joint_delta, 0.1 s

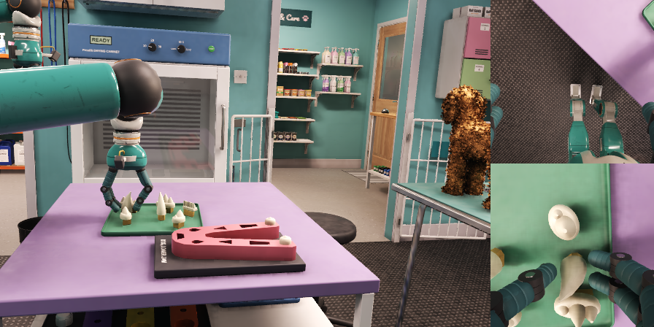R joints 117 54 -87 91 99 -80 -73, 548 -112 38, 0 1 -100, -69 72 1, 29, tips 0 -23 145, 12 23 146, -12 23 146. L joints 144 69 -87 101 -58 98 -26, 455 154 267, 0 0 -100, 0 -100 0, 126, tips 0 75 145, 12 -74 147, -12 -74 147. Torso joints 389. Camera -52 -933 332, 77 61 -18, 62 -78 4

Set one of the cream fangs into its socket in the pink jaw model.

R499500500500499501500492t500505500i500495500m500495500
